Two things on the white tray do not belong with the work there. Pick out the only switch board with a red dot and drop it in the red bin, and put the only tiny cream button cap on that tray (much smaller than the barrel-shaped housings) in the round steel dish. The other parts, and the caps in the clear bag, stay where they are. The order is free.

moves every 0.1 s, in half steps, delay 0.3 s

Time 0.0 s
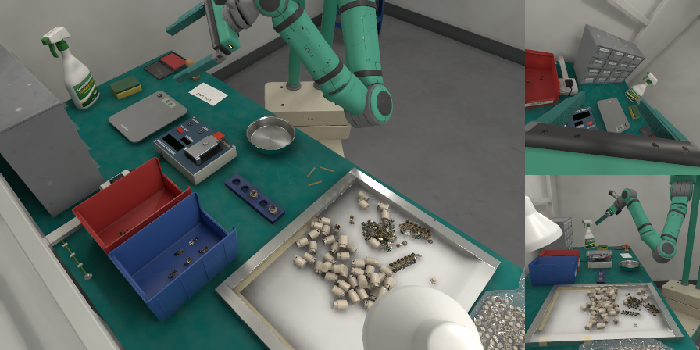C550 R445621456414552503480461590128e570656447

hold
R509502492500498500500
R526508483501496498500
R548514467501494496500
R568520453502490494493
R580522445502486494500
R584524444502484491492
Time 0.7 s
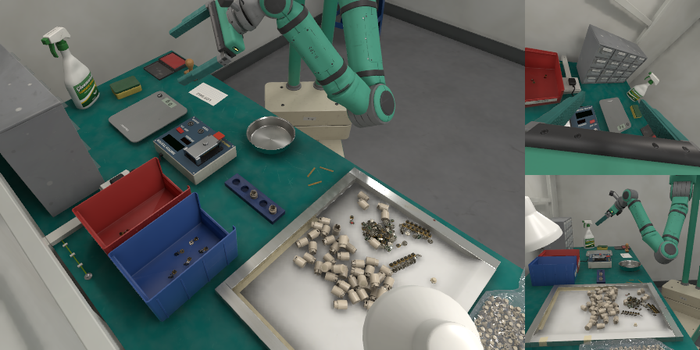C550 R449622453415552502478461589128e572657449

R586526442504482490500
R587526441504480490488
R587524441504478490500
R587524441503478487488
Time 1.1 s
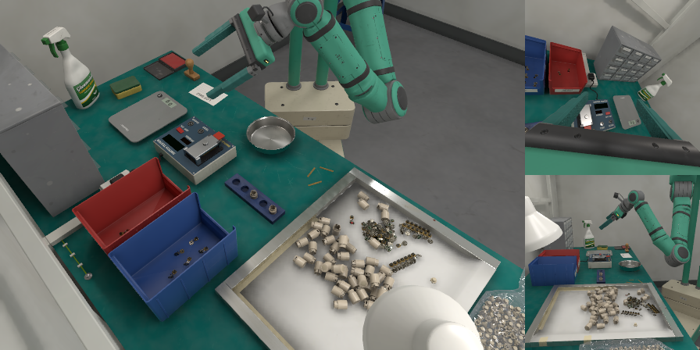C550 R466627441418556494467461586113e584661457

R587526441503476487500
R587526441505476488487
R586526442505474488500
R587526441505474486489
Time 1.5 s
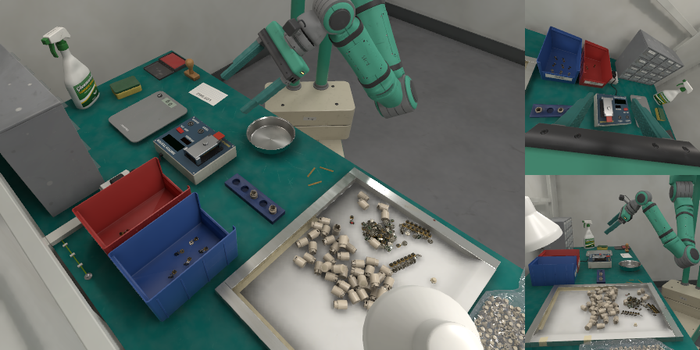C550 R485633428424562482451462578089e595663465

R587526441505474486500
R587526441505472486490
R587526441505472486500
R587526441505472486492
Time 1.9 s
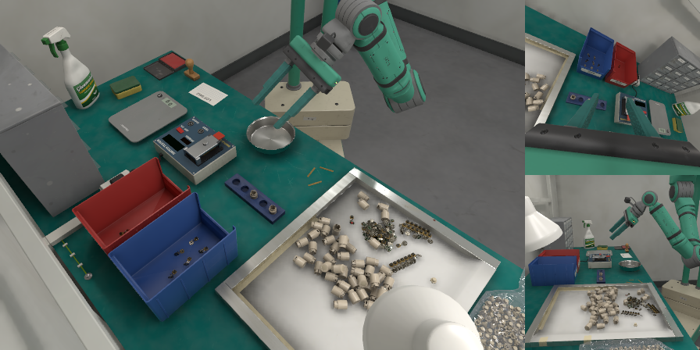C550 R504638416434569471434464565065e602663472

R588526442505472486500e543476509
R588524442503472487497e553466507
R588524442503472487500e541472504
R587526443505472486500
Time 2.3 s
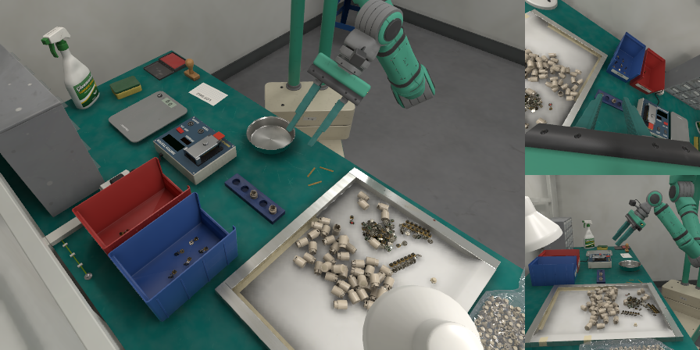C550 R521643404446576463420468551047e608661474

R588526442505472486500
R587524441503472487500
R588524442505472488500
R587524443505474488500
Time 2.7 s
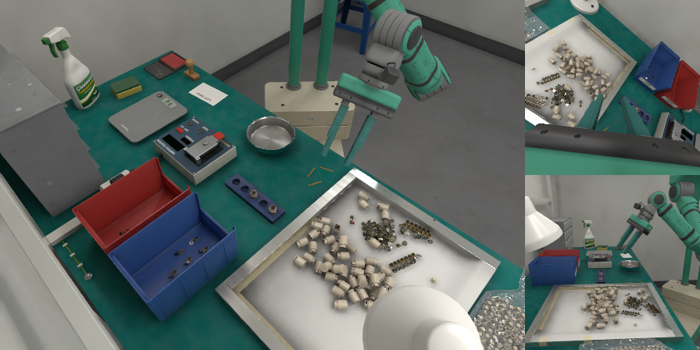C550 R543650390465582456407476529044e617655476

R587524443503474487500
R588524442503474487500
R588526442502476489500
R587526441502478489500
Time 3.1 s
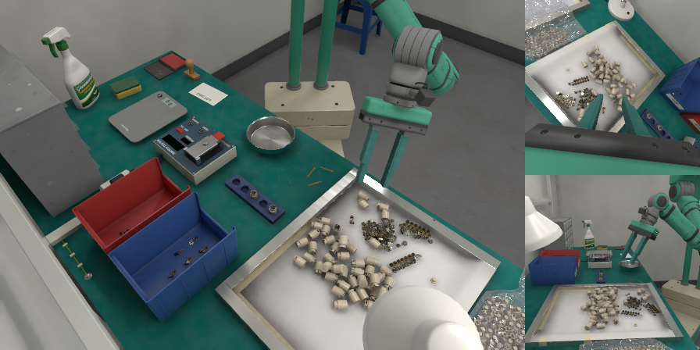C550 R562655378481586453402483510044e621651475

R583532442502480489500
R577540443502480491500
R570552445502482491500
R560566447502484491500
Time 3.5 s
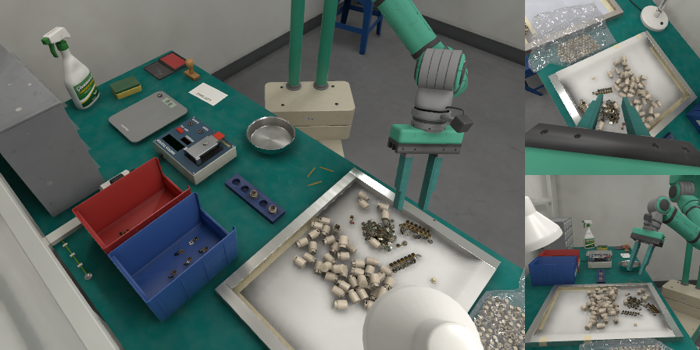C550 R581661365496589454401491492044e624647472

R546576450501486493500
R530582457500490494500
R515572471498494496500
R509556481
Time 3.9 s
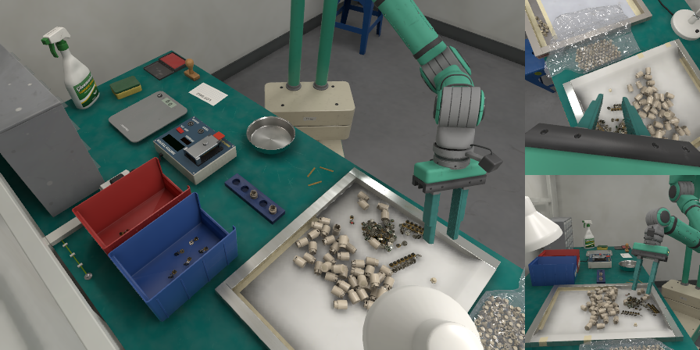C550 R596673353507590457402498479044e624644469

R506534487
hold
hold
hold
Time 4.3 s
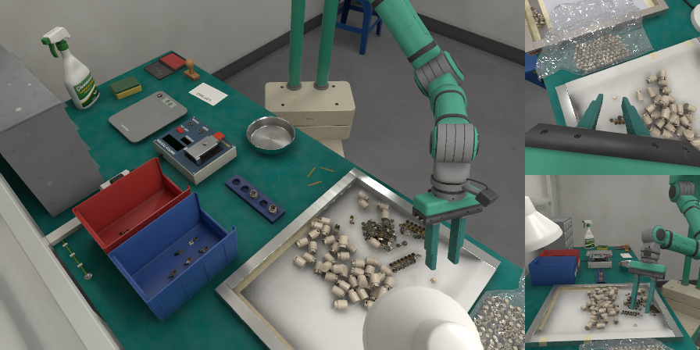C550 R599687347511590457403500475044e620647467

hold
R494500498
R494504495500500500482
R493516486500502500500
R492530479
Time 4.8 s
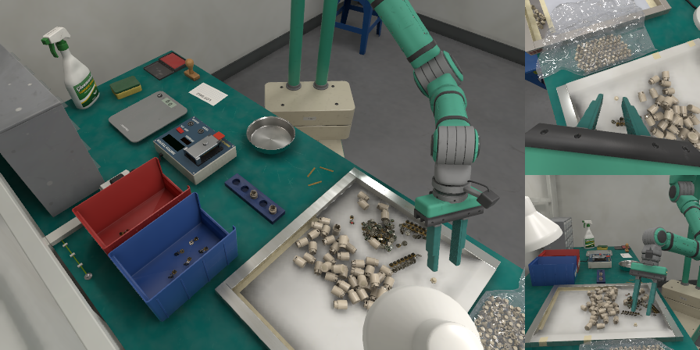C550 R600688347511590457403500475044e620647468

R489540477500502500500
R492544482501502498500
R496536489
R501524496
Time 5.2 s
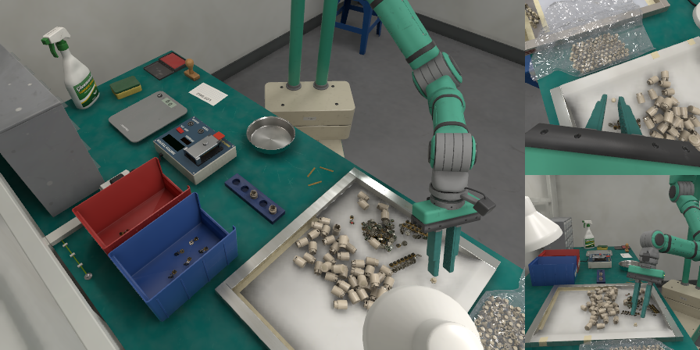C550 R598691344510590457403500476026e618647466

R500512500
hold
R500504500
hold
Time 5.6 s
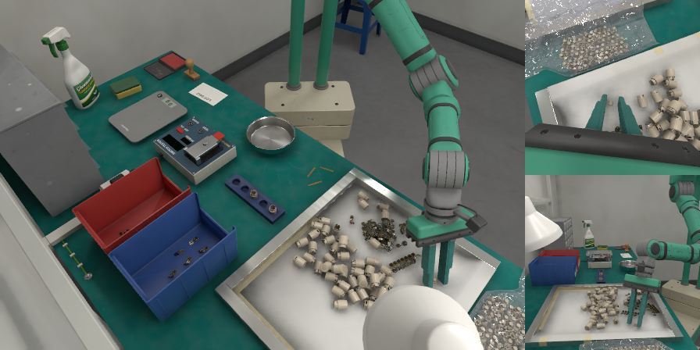C550 R597699342511590458403501477026e616648464

hold
R498502499
R500502500500500500497
R500500500
R500500500500500500497
hold
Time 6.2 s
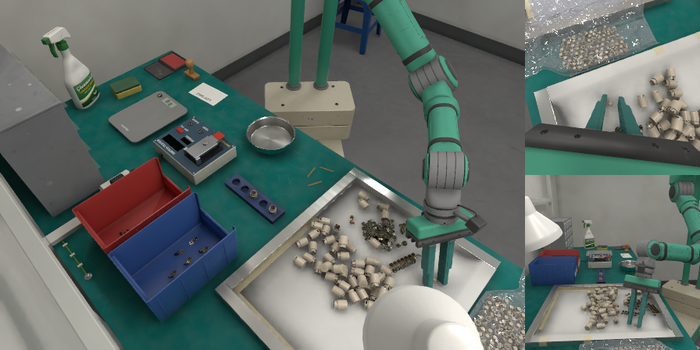C550 R597699342511590457403500477026e616648464

R500500500500500500497
hold
R500500500500500500497
hold
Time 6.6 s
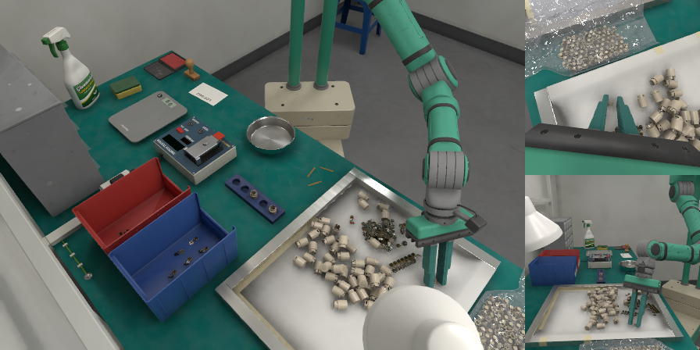C550 R597699342510590457403500477017e616648465

R500500500500500500497
hold
R500500500500500500497
hold
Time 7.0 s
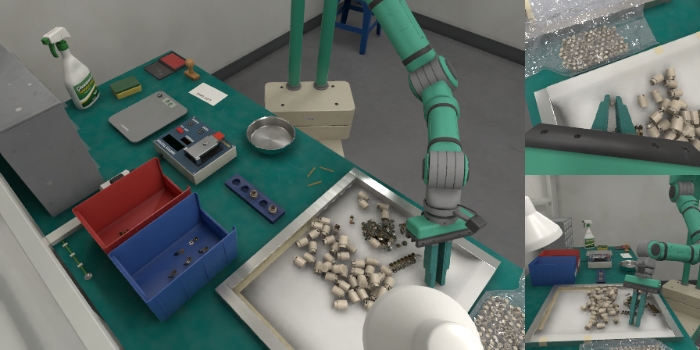C550 R597699342510590457403500477013e616649465

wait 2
R500480500
R499458502
R491434511
R480422523
R462434546
R446458567500498500500
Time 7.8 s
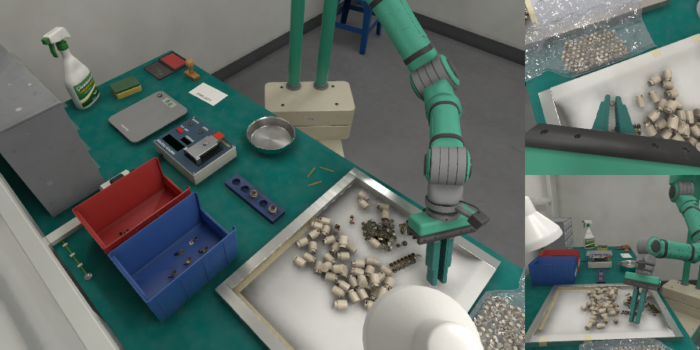C550 R597695342510590457403500477013e617647464

R435482576e502524531
R433496579e522500527
R430502582502498501500e541476520
R432504584e546460511
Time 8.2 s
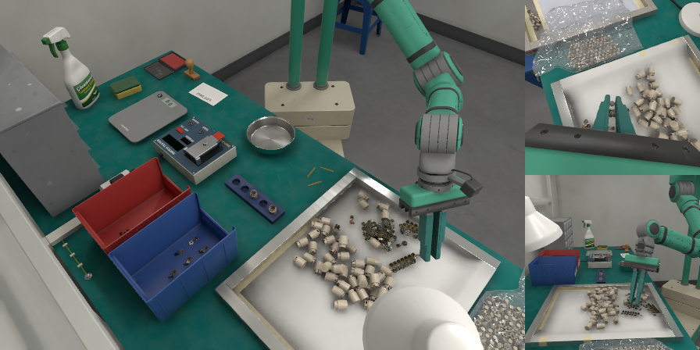C550 R590681351511589456403500476013e619647467

R432504584e536464505
R432504584504498501500e531460495
R432504584e527454484
R433504585503498500500e520454477
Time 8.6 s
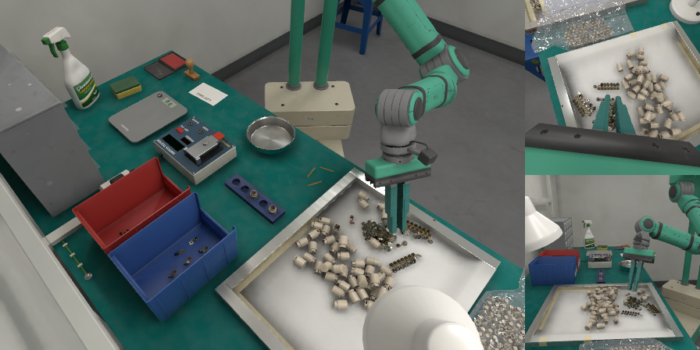C550 R575681369512589456403500475013e626644472

R432504584502498501500e515448465
R430504582e508436451
R432504584504498501500e497430436
R430504585e483428426
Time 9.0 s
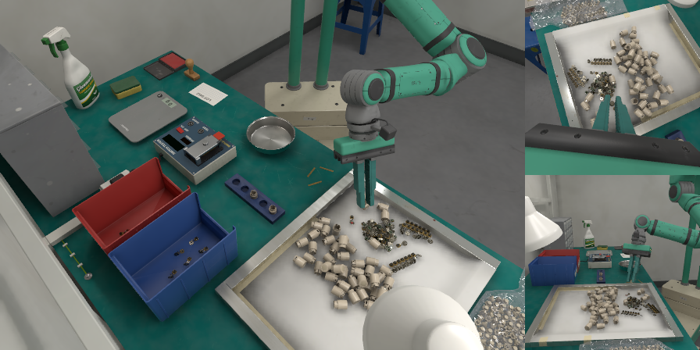C550 R560681387512589456404500474013e631636470

R430504585e468430418
R432504584504498501500e452432412
R432504584e435436408
R432504584504498501500e416440408
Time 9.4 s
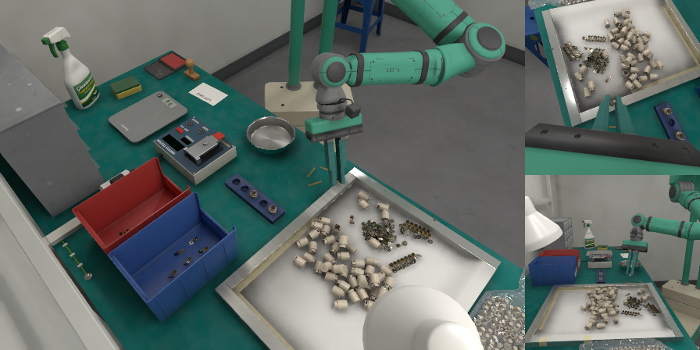C550 R546682404513589457404500472013e631622457

R432502584507498501500e401444410
R432502584507498501500e387446414
R432504584507498501500e381472430
R432506584507498501500e378494445
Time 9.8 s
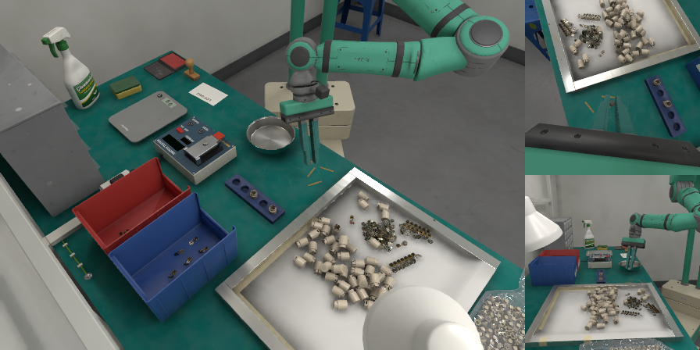C550 R531683422512590458404500471013e617608438

R434516581506498502497e377512458
R438528573504498501507e389536477
R453542557
R468548539503500500500
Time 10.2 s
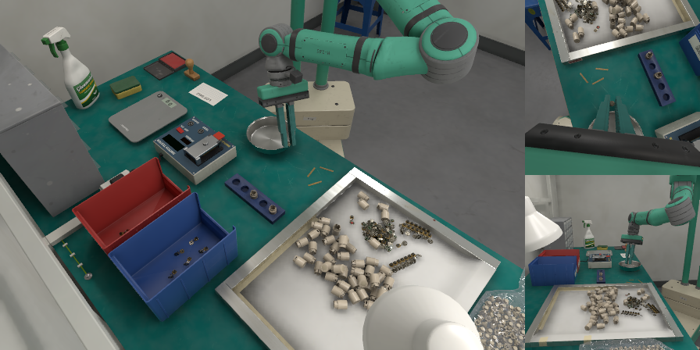C550 R516683440512592462405500470012e592602422

R482542524
R490532515
R495516506
hold
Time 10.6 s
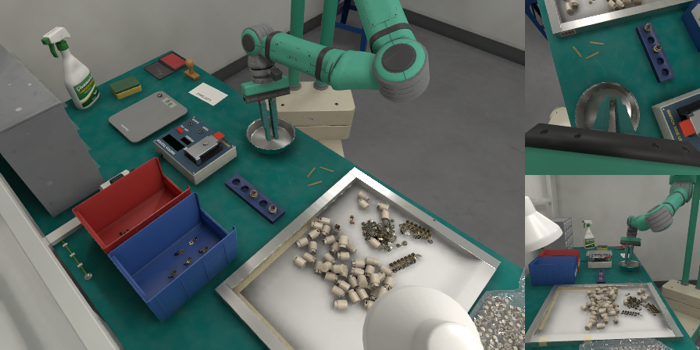C550 R506691453512592464405500469012e573612420

R500500500
hold
R500500500500500500510
R500500500500500500509
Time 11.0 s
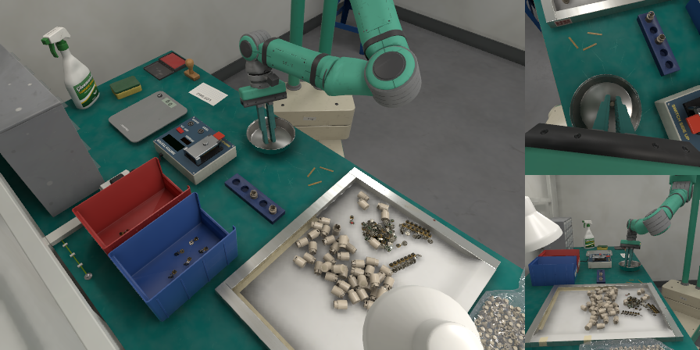C550 R504696454512593464405500469012e571615420

hold
hold
hold
hold
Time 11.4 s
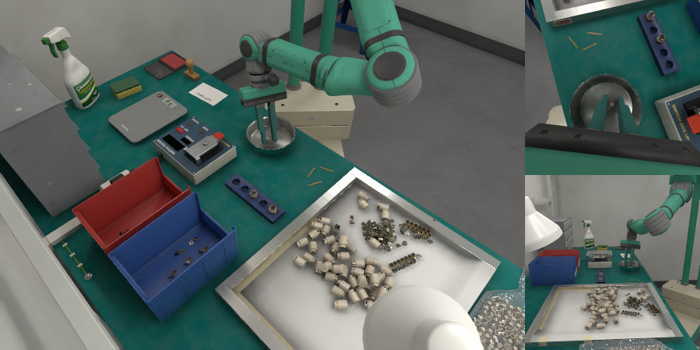C550 R504696455512593464405500469021e571615420

R505482494
R512464486
R524450470
R536444457
R552458441500502500500
R561478431499504502500e606428516
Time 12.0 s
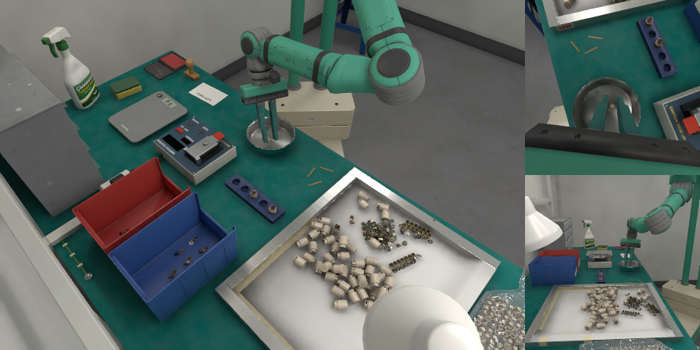C550 R506692453512593464405500469021e573613420

R566490425497506500500e608428526
R566494425498510499500e603432535
R566496425498512499500e599434542
R566496425497514500500e594434548
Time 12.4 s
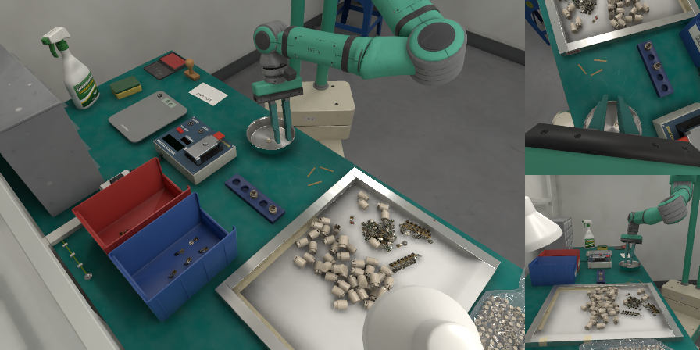C550 R516683441511593464404500470021e591599421

R566494425494514500500e585436551
R566494425496514499500
R565494424497516500500
R566496425499516502500
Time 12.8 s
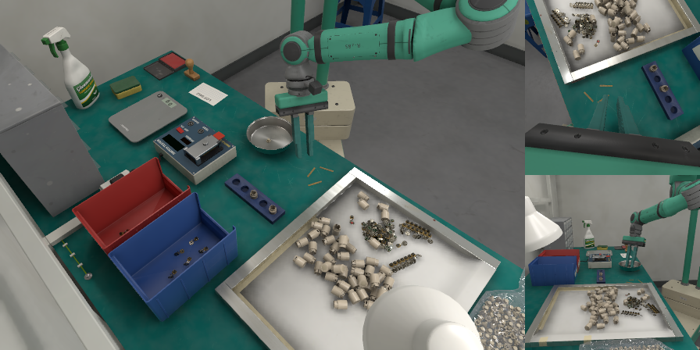C550 R530682425508592462402500479021e612584430

R565498426499514502500e550450549
R560502425500512500500e534456538
R552516429500508500500e523482525
R543532439499504502500e514506512
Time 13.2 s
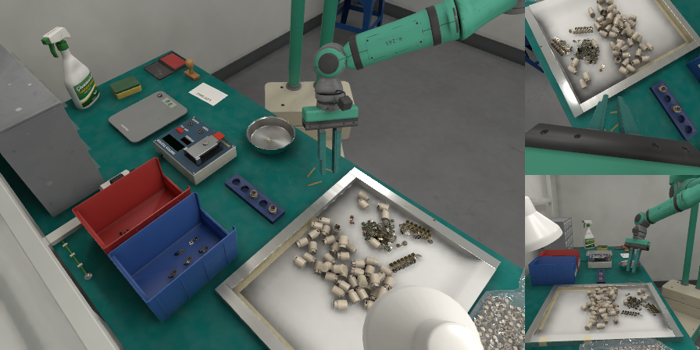C550 R545681409504591459400500490021e628572442

R526538459
R510534477500502500500
R502520491
hold
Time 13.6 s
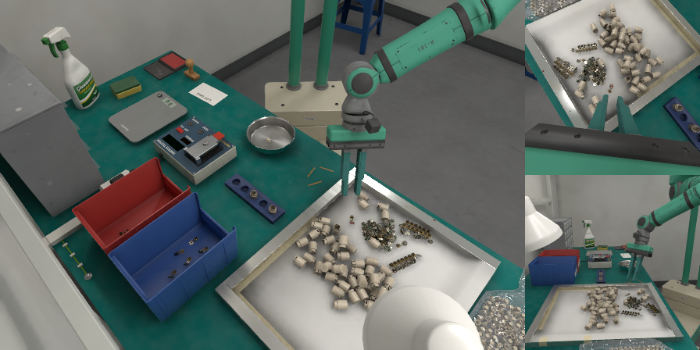C550 R557685394501591459400500497021e633567447

R500500500
R498500499
R497502497
R496512489500508500500
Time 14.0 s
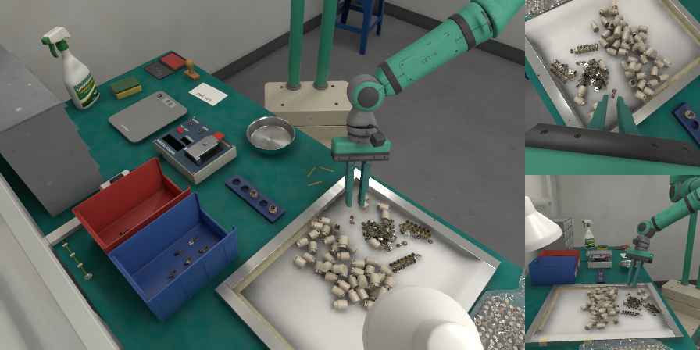C550 R558690391501591459400500497021e633570447

R499522480500518500500
R500530482500520500500
R502536486500514500500e498516496
R499532492499508502500e497518495
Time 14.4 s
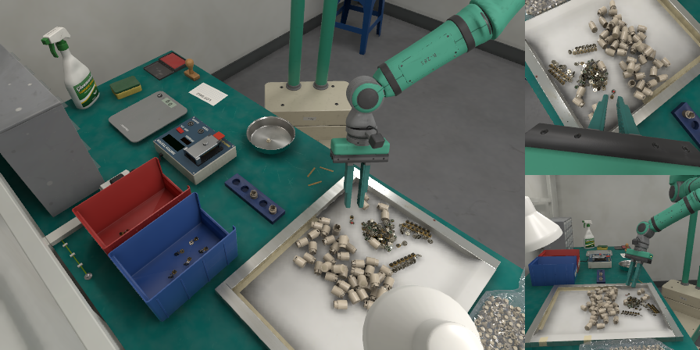C550 R558691390500591459400500500021e632571446

R500522494e497518497
R498512499e500512500
Re500506500
R500502500
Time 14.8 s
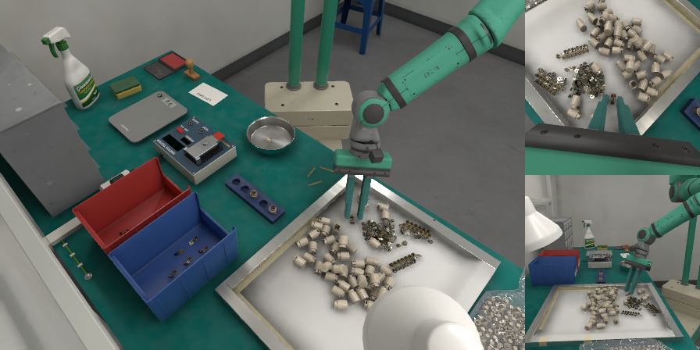C550 R558698386495591459401500511021e632574445

hold
R500502500500500500497
hold
R500502500500500500497
hold
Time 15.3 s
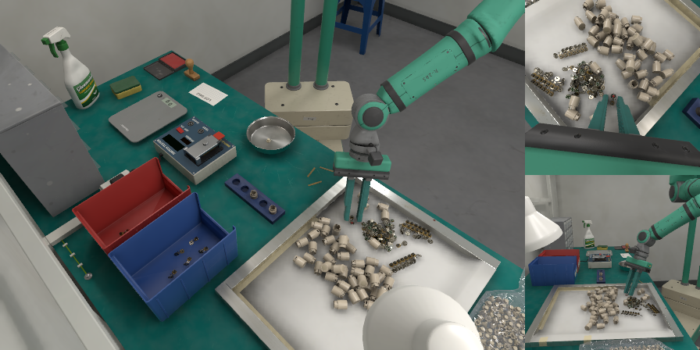C550 R558699386495591459401500511021e632576445

R500502500500500500497
hold
R497502500502500501497
hold
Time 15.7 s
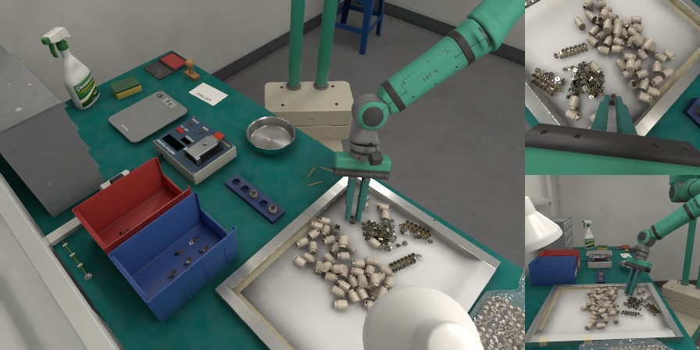C550 R558699386495591458401500511015e632576445

R500502500500500500497
hold
R500502500
R501502498
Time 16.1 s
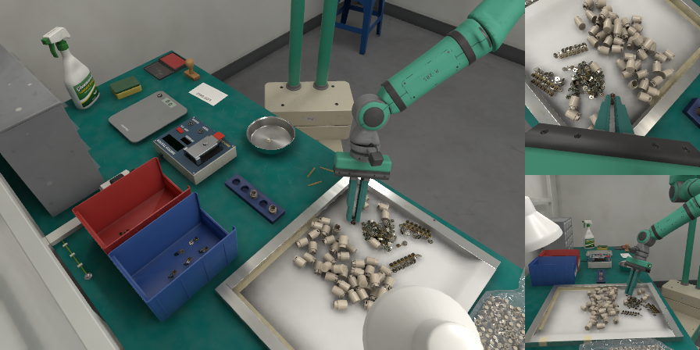C550 R558699386495591459401500511010e632575445

hold
hold
R501480498
R500454500
R492424501500502500500e496432505
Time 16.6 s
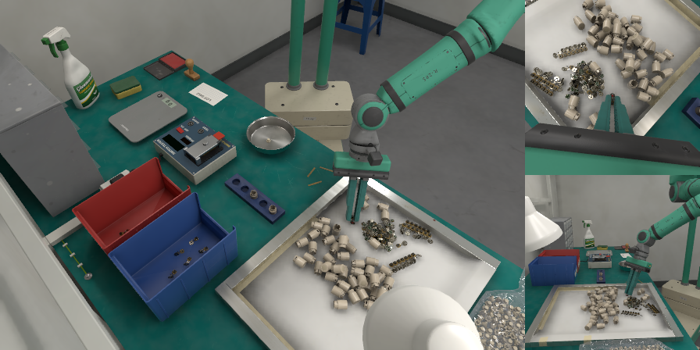C550 R558699386495591459401500511009e632576445

R482406500500504500500e487412502
R463402500500506500500e477412496
R445408499500506500500e478442494
R423424499500506500500e475478483
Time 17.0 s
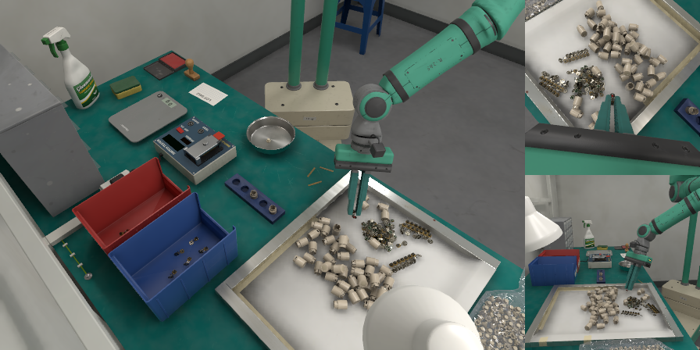C550 R558693386495591459401500511009e632568446

R409440500500508500500
R399458499500508500500
R394472500500508500500e430494446
R389482499499510502500e423500445
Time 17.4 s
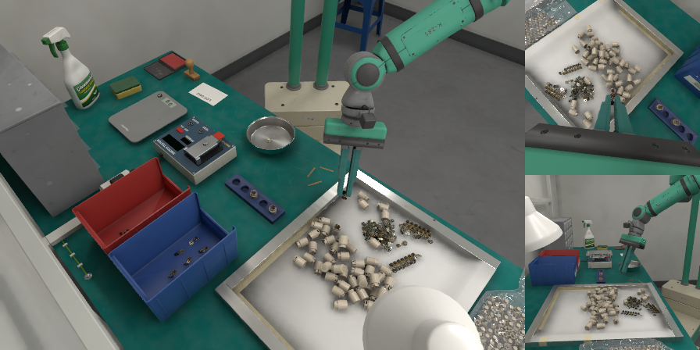C550 R548672386494591459401500515009e627555444

R388482500499510502500e420502448
R390484501499510502500e419506453
R388482500499510502500e416506456
R390484501499510502500e414504459
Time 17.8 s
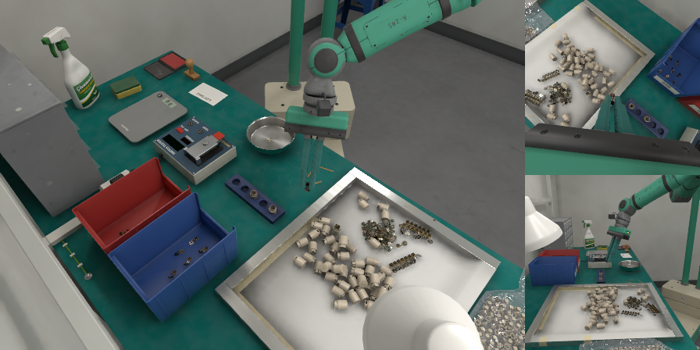C550 R526664386491591459402500521009e613553433

R391484500499510502500
R391482500500510500500
R388482500500510500500
R388484500499510502500
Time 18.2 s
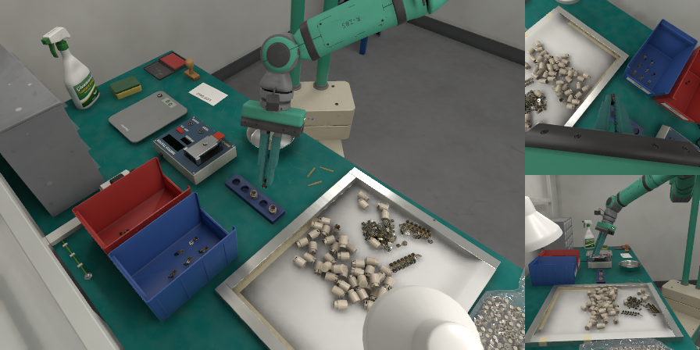C550 R499660386487590459404500529009e595554424

R390484501499508502500e407502482
R390484501497508500500
R389484499497508500500
R391492500499508502500
